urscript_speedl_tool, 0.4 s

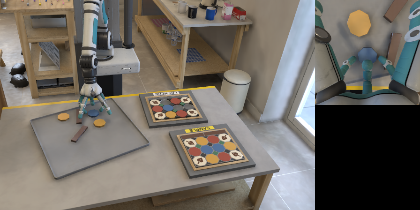R -268 936 1244, 8 96 -26, -79 22 58, 104, tips 0 -119 127, 111 -36 130, 24 32 147, 12 -17 93, -39 -13 147. Base. Camera 969, 4 58 82, 100 -6 0

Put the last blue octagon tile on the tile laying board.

speedl(in_tool([-0.001, 0.000, 0.004, 0.00, 0.00, 0.00]), a=5)
rq_move(93)
set_thumb([0.000, 0.000, 0.000])
set_index([0.000, 0.000, 0.000])
set_middle([-0.015, -0.018, 0.000])
set_ring([0.000, 0.000, 0.000])
set_little([0.024, 0.006, 0.003])
set_base([0.000, 0.000, 0.000])
